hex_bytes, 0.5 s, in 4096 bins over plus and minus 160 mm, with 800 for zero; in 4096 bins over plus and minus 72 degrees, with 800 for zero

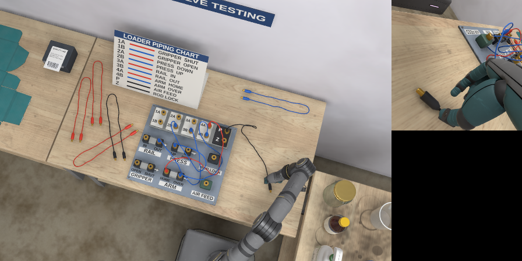R 360 1920 347, 0 100 -1, -100 0 -9, 13, tips 12 21 104, 13 57 105, 6 37 62. Base. Camera 1957, 2 96 29, 100 -2 0

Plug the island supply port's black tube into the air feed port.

8AD81C98880B7E57FFD6B800800800800800800800800800800800800
